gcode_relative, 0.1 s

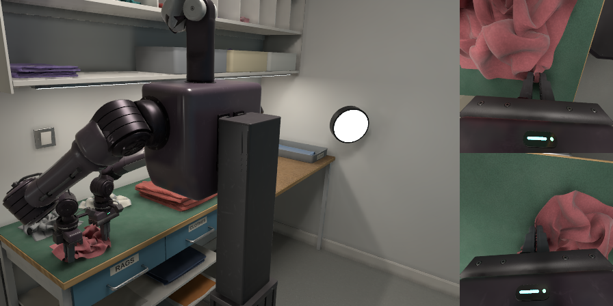R 550 5 820, 0 1 -100, -20 98 1, 2. L 516 167 822, 8 0 -100, -100 3 -8, 11. Base. Camera -545 651 1517, 59 -76 -28, -79 -62 3

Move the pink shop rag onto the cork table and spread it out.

T1 G91 G1 X-0.1 Y-0.4 Z13.7 A0.0 B0.0 C0.0 S1.3
T2 G91 G1 X-0.4 Y-0.1 Z13.2 A0.0 B0.0 C0.0 S6.8
